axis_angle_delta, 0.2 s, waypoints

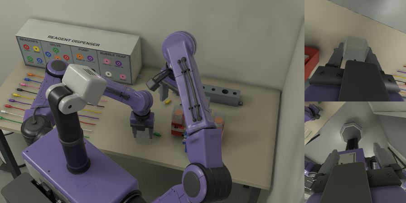R 334 -131 560, 0 0 -100, 0 -100 0, 94. L 468 159 62, 1 0 -100, -58 81 0, 57. Base. Camera -290 -631 1414, 50 48 -72, 68 -74 -2

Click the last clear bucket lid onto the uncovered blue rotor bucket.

right position: -0.1 0.0 0.0
left position: -0.1 0.0 6.5; rotation: 0.56 0.70 -0.44 0.1; gripper: 4.7
base: 0.0 0.0 0.0
